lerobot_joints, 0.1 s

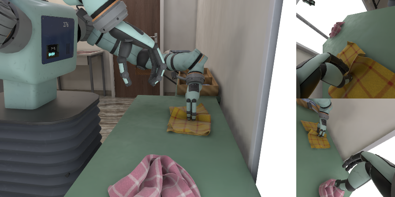R joints 64 98 -44 140 99 -68 62, 405 -237 203, 0 0 -100, 91 41 0, 35, tips 13 16 104, 18 63 105, 3 63 105. L joints 57 35 -44 82 108 -83 -24, 519 63 12, 0 0 -100, 0 100 0, 5, tips 13 -33 102, 18 -49 104, 3 -52 104. Torso joints 223. Base. Camera 489 -668 297, -15 95 -29, 99 15 -1
{"right_j1.pos": 63.6, "right_j2.pos": 98.5, "right_j3.pos": -43.9, "right_j4.pos": 139.6, "right_j5.pos": 98.5, "right_j6.pos": -67.6, "right_j7.pos": 61.9, "right_grip.pos": 43, "right_thumb_x.pos": 12.6, "right_thumb_y.pos": 15.7, "right_thumb_z.pos": 104.0, "right_index_x.pos": 17.9, "right_index_y.pos": 63.1, "right_index_z.pos": 105.0, "right_middle_x.pos": 3.5, "right_middle_y.pos": 63.4, "right_middle_z.pos": 105.2, "left_j1.pos": 57.4, "left_j2.pos": 34.8, "left_j3.pos": -43.9, "left_j4.pos": 82.1, "left_j5.pos": 107.6, "left_j6.pos": -83.1, "left_j7.pos": -23.8, "left_grip.pos": 6, "left_thumb_x.pos": 13.3, "left_thumb_y.pos": -33.5, "left_thumb_z.pos": 102.1, "left_index_x.pos": 17.6, "left_index_y.pos": -49.1, "left_index_z.pos": 103.8, "left_middle_x.pos": 3.5, "left_middle_y.pos": -52.2, "left_middle_z.pos": 104.1, "t1.pos": 222.7, "forward.pos": 0.0, "left.pos": 0.0, "turn_left.pos": 0.0}

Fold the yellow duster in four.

{"right_j1.pos": 63.7, "right_j2.pos": 98.5, "right_j3.pos": -43.9, "right_j4.pos": 139.6, "right_j5.pos": 98.5, "right_j6.pos": -67.7, "right_j7.pos": 62.0, "right_grip.pos": 44, "right_thumb_x.pos": 12.7, "right_thumb_y.pos": 15.4, "right_thumb_z.pos": 104.0, "right_index_x.pos": 17.8, "right_index_y.pos": 62.6, "right_index_z.pos": 105.0, "right_middle_x.pos": 3.5, "right_middle_y.pos": 63.1, "right_middle_z.pos": 105.1, "left_j1.pos": 57.3, "left_j2.pos": 34.8, "left_j3.pos": -44.0, "left_j4.pos": 82.0, "left_j5.pos": 107.5, "left_j6.pos": -83.0, "left_j7.pos": -23.8, "left_grip.pos": 0, "left_thumb_x.pos": 14.2, "left_thumb_y.pos": -37.7, "left_thumb_z.pos": 100.8, "left_index_x.pos": 17.6, "left_index_y.pos": -45.7, "left_index_z.pos": 103.0, "left_middle_x.pos": 3.5, "left_middle_y.pos": -49.8, "left_middle_z.pos": 104.2, "t1.pos": 222.6, "forward.pos": 0.0, "left.pos": -0.1, "turn_left.pos": 0.0}
